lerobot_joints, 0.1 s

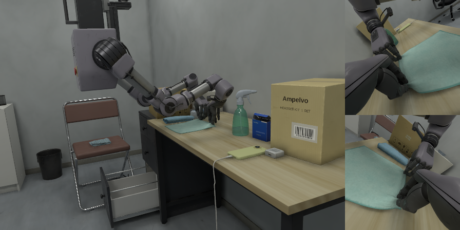R joints 39 -11 73 32 -103 -66, 581 -67 778, -4 6 -100, 11 99 5, 0, tips 15 36 124, 21 49 125, 5 48 126, -11 47 122, -28 48 109. L joints 39 -12 72 31 -102 -66, 580 56 779, -4 -6 -100, -12 99 -6, 0, tips 14 -35 123, 21 -49 125, 5 -50 125, -11 -47 122, -28 -48 109. Torso joints 337. Base. Camera -151 -1296 1108, 37 91 -19, 92 -39 -6
{"right_j1.pos": 39.2, "right_j2.pos": -10.5, "right_j3.pos": 72.5, "right_j4.pos": 32.3, "right_j5.pos": -102.7, "right_j6.pos": -66.3, "right_grip.pos": 0, "right_thumb_x.pos": 15.0, "right_thumb_y.pos": 35.5, "right_thumb_z.pos": 124.2, "right_index_x.pos": 20.6, "right_index_y.pos": 49.3, "right_index_z.pos": 125.3, "right_middle_x.pos": 5.0, "right_middle_y.pos": 47.9, "right_middle_z.pos": 126.3, "right_ring_x.pos": -10.7, "right_ring_y.pos": 46.8, "right_ring_z.pos": 122.0, "right_little_x.pos": -28.3, "right_little_y.pos": 48.3, "right_little_z.pos": 108.8, "left_j1.pos": 39.2, "left_j2.pos": -11.9, "left_j3.pos": 72.3, "left_j4.pos": 31.1, "left_j5.pos": -102.1, "left_j6.pos": -65.9, "left_grip.pos": 0, "left_thumb_x.pos": 14.2, "left_thumb_y.pos": -34.6, "left_thumb_z.pos": 123.5, "left_index_x.pos": 20.6, "left_index_y.pos": -48.9, "left_index_z.pos": 125.0, "left_middle_x.pos": 5.0, "left_middle_y.pos": -49.5, "left_middle_z.pos": 124.8, "left_ring_x.pos": -10.8, "left_ring_y.pos": -47.2, "left_ring_z.pos": 121.8, "left_little_x.pos": -28.3, "left_little_y.pos": -48.1, "left_little_z.pos": 108.8, "t1.pos": 337.3, "forward.pos": 0.0, "left.pos": 0.0, "turn_left.pos": 0.0}

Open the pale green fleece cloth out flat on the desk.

{"right_j1.pos": 41.9, "right_j2.pos": -11.2, "right_j3.pos": 65.5, "right_j4.pos": 28.7, "right_j5.pos": -99.6, "right_j6.pos": -69.0, "right_grip.pos": 0, "right_thumb_x.pos": 16.9, "right_thumb_y.pos": 49.2, "right_thumb_z.pos": 119.9, "right_index_x.pos": 19.6, "right_index_y.pos": 39.0, "right_index_z.pos": 121.2, "right_middle_x.pos": 5.0, "right_middle_y.pos": 42.3, "right_middle_z.pos": 123.5, "right_ring_x.pos": -10.3, "right_ring_y.pos": 46.8, "right_ring_z.pos": 122.0, "right_little_x.pos": -28.5, "right_little_y.pos": 48.6, "right_little_z.pos": 108.8, "left_j1.pos": 41.7, "left_j2.pos": -12.4, "left_j3.pos": 65.6, "left_j4.pos": 27.6, "left_j5.pos": -98.9, "left_j6.pos": -68.7, "left_grip.pos": 0, "left_thumb_x.pos": 15.9, "left_thumb_y.pos": -46.4, "left_thumb_z.pos": 119.6, "left_index_x.pos": 19.5, "left_index_y.pos": -39.9, "left_index_z.pos": 122.0, "left_middle_x.pos": 5.0, "left_middle_y.pos": -46.8, "left_middle_z.pos": 123.5, "left_ring_x.pos": -11.3, "left_ring_y.pos": -47.8, "left_ring_z.pos": 121.8, "left_little_x.pos": -28.7, "left_little_y.pos": -47.9, "left_little_z.pos": 108.8, "t1.pos": 337.3, "forward.pos": -0.1, "left.pos": -0.1, "turn_left.pos": 0.0}
